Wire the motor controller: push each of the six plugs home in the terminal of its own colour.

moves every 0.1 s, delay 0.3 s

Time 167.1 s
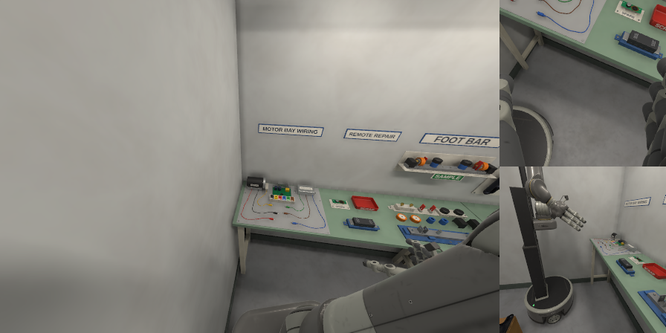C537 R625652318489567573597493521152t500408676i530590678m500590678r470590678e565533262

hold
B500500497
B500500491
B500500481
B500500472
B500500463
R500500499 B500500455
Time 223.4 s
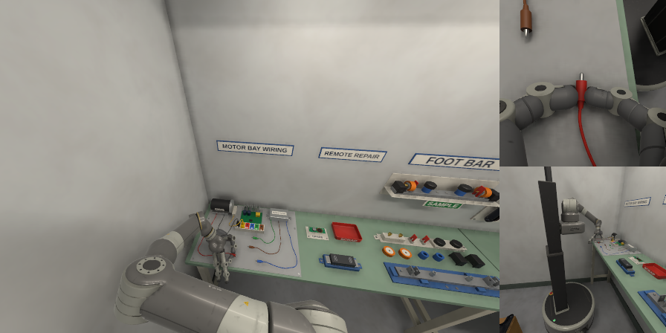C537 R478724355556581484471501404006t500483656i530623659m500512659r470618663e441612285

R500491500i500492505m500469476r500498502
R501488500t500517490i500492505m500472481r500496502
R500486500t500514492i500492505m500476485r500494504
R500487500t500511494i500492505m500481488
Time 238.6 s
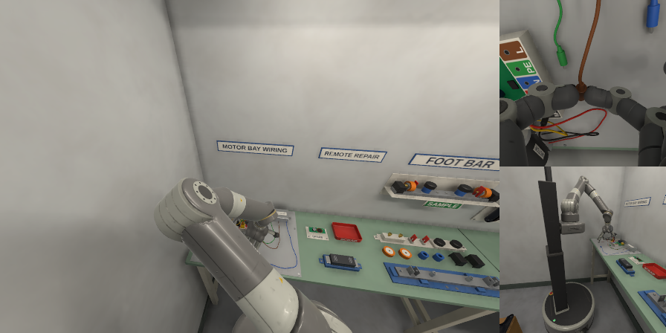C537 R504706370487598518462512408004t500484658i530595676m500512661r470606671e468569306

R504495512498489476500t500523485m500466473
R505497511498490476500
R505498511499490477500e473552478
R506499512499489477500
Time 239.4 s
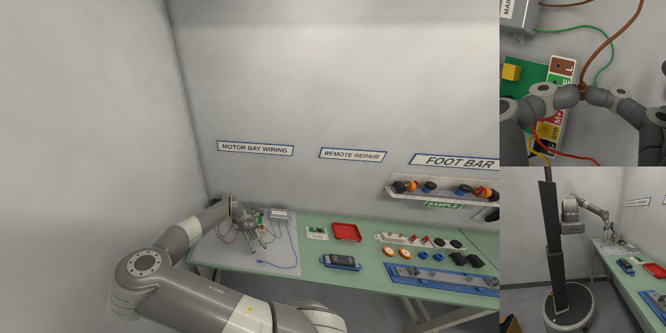C537 R510702381548585519507518402004t500485658i530594676m500512662r470606672e443601284

R509506514499490478500
R508509514499491481500
R508511513499494486500
R508513512500496491500
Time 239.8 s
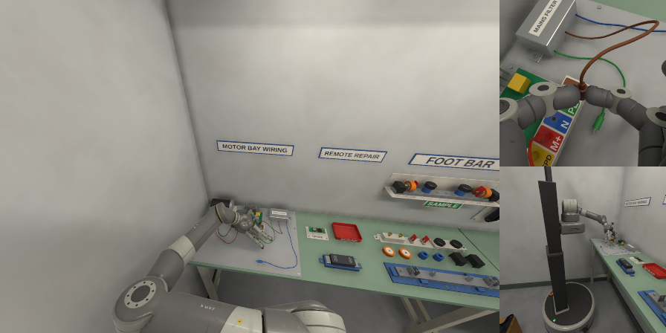C537 R514702387571565527528509405004t500485658i530594676m500512662r470606672e439624278

R507515509t500520485i500500501m500466473
R504515505500499499500t500517488i500496502m500470478r500499500
R501509502t500514490i500492503m500475483r500497501
R500503500t500511492i500494502m500480487r500499501
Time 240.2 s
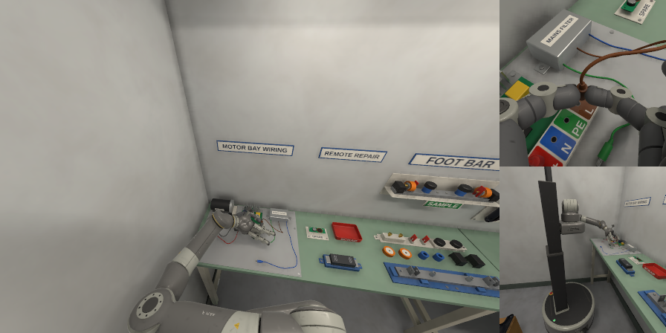C537 R517707392579551533537502407004t500485658i530594676m500512662r470606672e440642277

Rt500510493i500499500m500481488r500504497
Rt500511493i500503499m500480488r500507496
R500500500i500505499r500507496
R500501500
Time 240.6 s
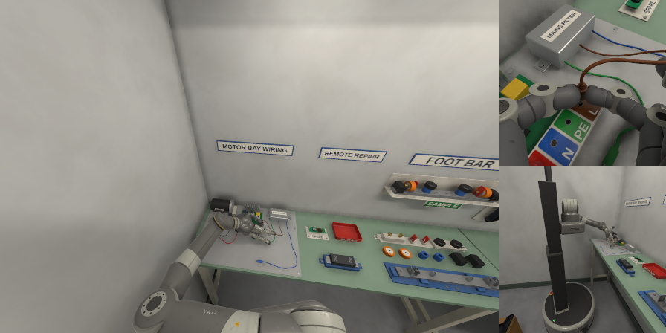C537 R518711393579551533538502407004t500485658i530588678m500512662r470600675e441645279

R499503501499500500500
R498505501499500499500
R498506500499500499500
R499506500i500501499r500502498
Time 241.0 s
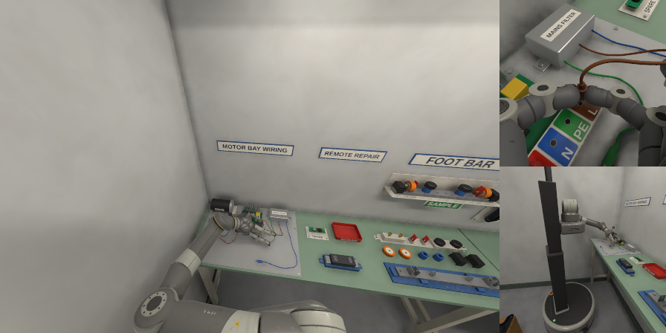C537 R518711393579551533538502407004t500485659i530594677m500512662r470605672e441645279

R500503500
R501503500t500513492m500478486
Rt500515491m500475484
R500503501t500517489m500472480
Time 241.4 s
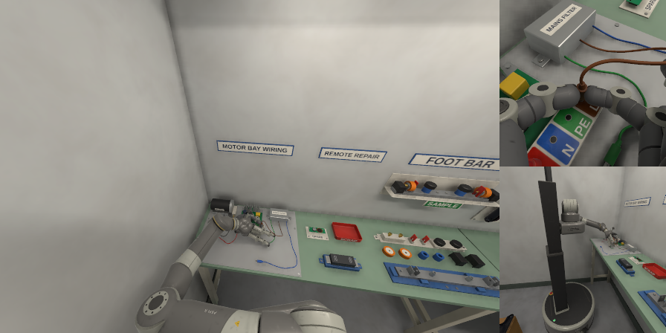C537 R517713393580551532538500407004t500485658i530594677m500512662r470605672e441647279

Rt500519487m500469477
R500503501t500521486m500467474
R499503500t500523484m500464471
R500504500
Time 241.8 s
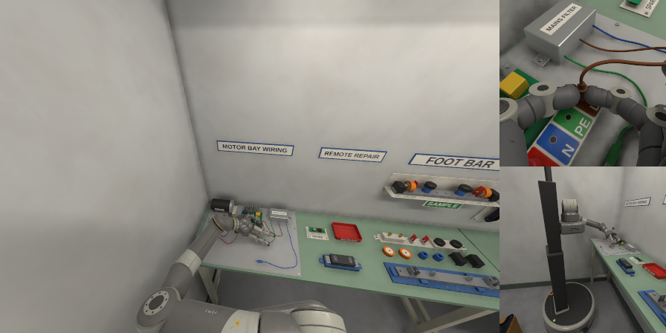C537 R517713394580551533538500407004t500485658i530594676m500512662r470602674e441647280

hold
R500505500
hold
hold
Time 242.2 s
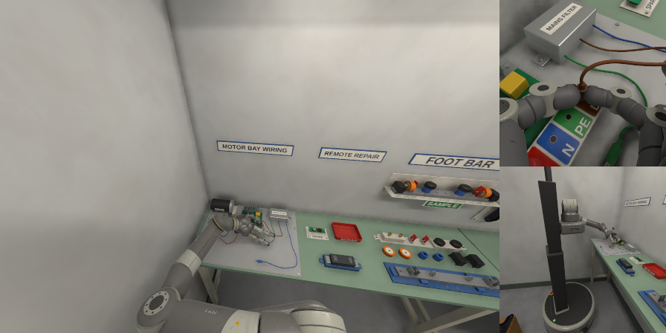C537 R517714394580551533538500407004t500485659i530594676m500512662r470602674e441647280

R500502500t500522484r500506497
R500501500t500516488i500508496m500473479
R500500500t500504496i500517491m500491492r500512492
Rt500495500i500522487m500505498r500515489
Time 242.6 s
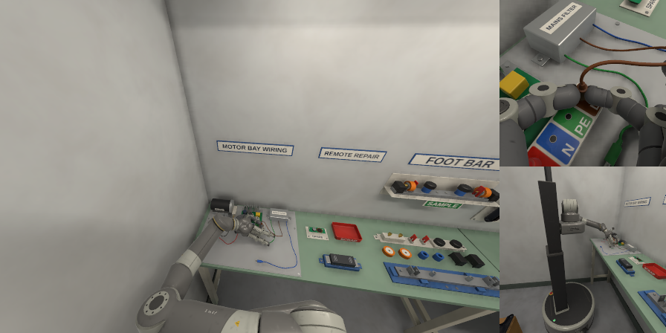C537 R517714394580551533538500407004t500485659i530594676m500512662r470602674e441647280

R500498500t500494500i500520487m500508498
R501495501t500493500i500515488m500509500
R504493502m500505501r500505496
R507493503t500498500r500505496
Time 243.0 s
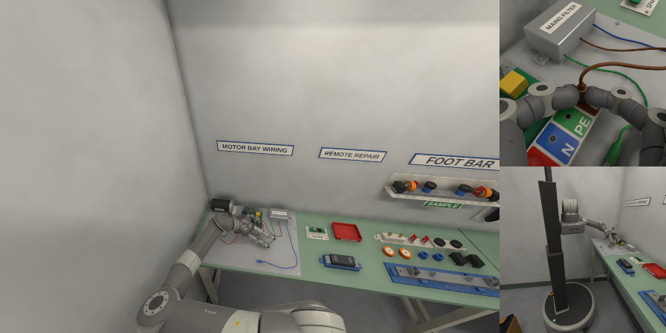C537 R517714393580551533538500407007t500483658i530613667m500513659r470615665e441647279

R505496503i500505496r500505496
R502499501t500501500i500505496m500499500r500505495
hold
Ri500503497r500504496
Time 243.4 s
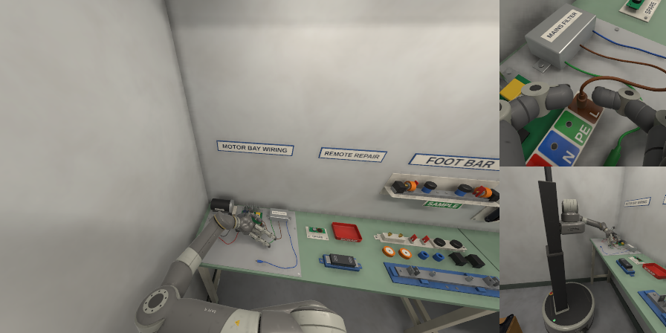C537 R519711394580551533538500407019t500478658i530619662m500520660r470620661e441646280

hold
Rt500504500m500496500r500504496
R500499500t500505500m500495500
R499499499m500495500
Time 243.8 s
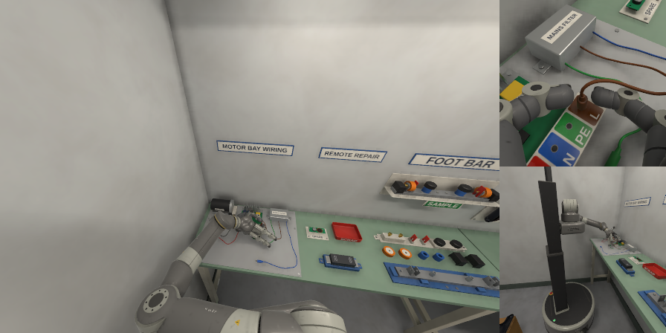C537 R519711394580551533538500407017t500479658i530624658m500519660r470620661e441646280

Rt500504500m500495500
R499500499t500504500m500495500
Rm500495500
Rt500504500m500495500
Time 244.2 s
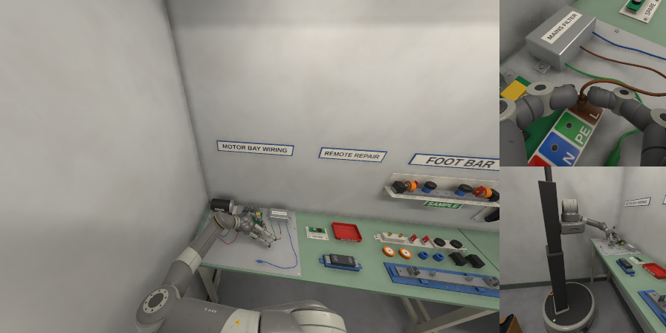C537 R519711394580551533538500407008t500483658i530625657m500514660r470619662e441646280

Rt500503498i500499501m500494497
R501501501t500512492i500494505m500480487r500502498
R502503501t500520486i500493506m500469476r500498501
R501504500t500522484i500492506m500466472r500495504
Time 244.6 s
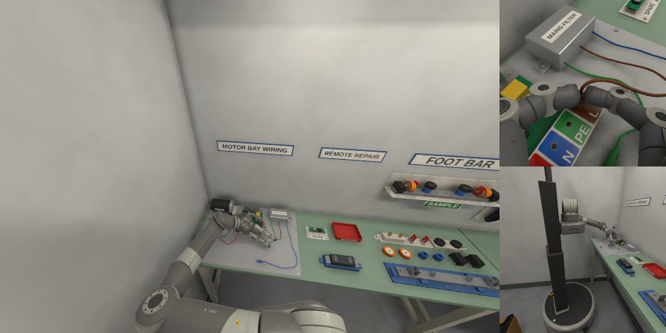C537 R518711394580551533538500407003t500485659i530625657m500511661r470619662e441646280

R500506500t500521485i500492506m500467473r500494504
R499507500i500492506r500496503
R498509499t500521486i500492505m500468474r500498501
R498510499i500492505
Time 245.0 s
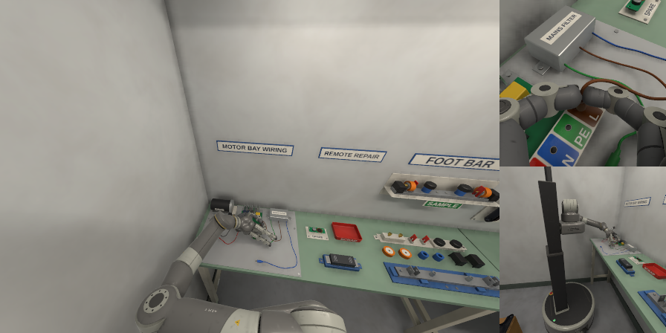C537 R519711394580551533538500407000t500487657i530617663m500509660r470613667e441646280

R498512499i500492505r500501499
R498512499i500492505
R498509499i500492505r500503498
Ri500493504
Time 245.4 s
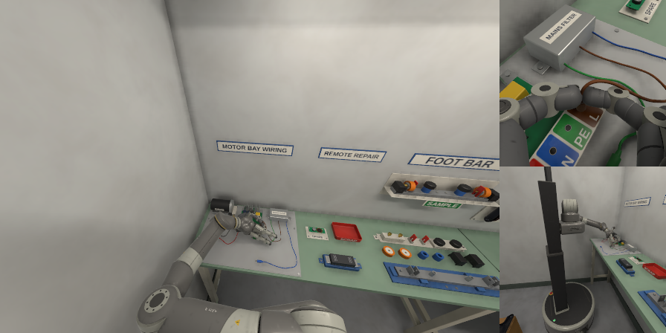C537 R519712395580551533538500407000t500487657i530607670m500509660r470605672e441647281

hold
hold
R499505500t500517492i500501499m500472482r500505496
R500501500t500495509i500513493m500497505r500510493
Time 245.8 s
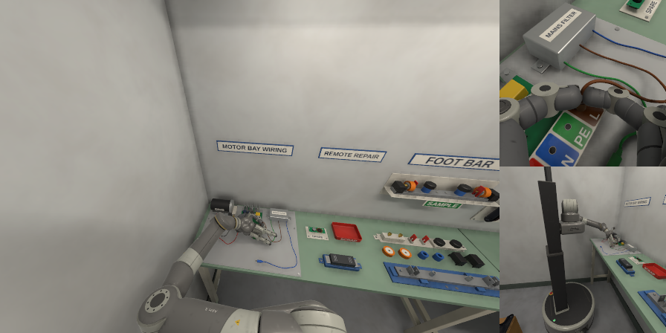C537 R519712395580550533538501407000t500487657i530599675m500509659r470604673e441647281

R501499500t500464519i500521487m500532517r500518487
R501498500t500452517i500521486m500547516r500517488
R499494499t500453510i500515488m500554511
R494486496t500473502m500530503
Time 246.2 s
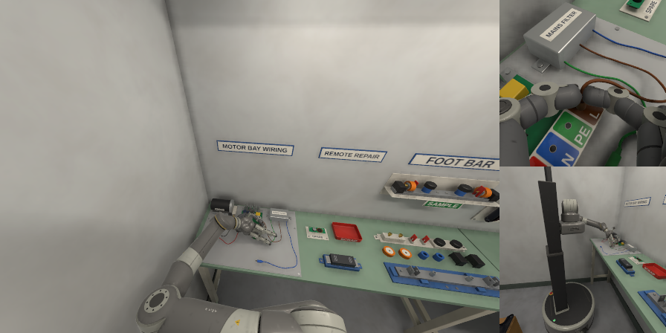C537 R519712394580551533538500407002t500485661i530605672m500510663r470606671e442646281

R491479492499503502500t500489500i500505496m500511500r500506495
R490476488498507506500
R489476483496511511500m500499500
R489479478494515514500
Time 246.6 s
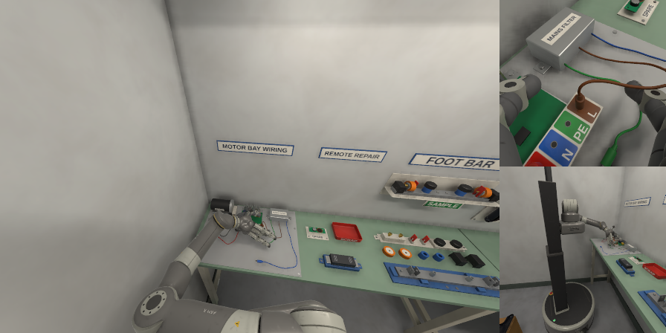C537 R518708393580551532537500407101t500437677i530620661m500561678r470621661e441644279

R490484476493518516500
R491489475492519517500
R492495473492520517500
R492501473492519517500
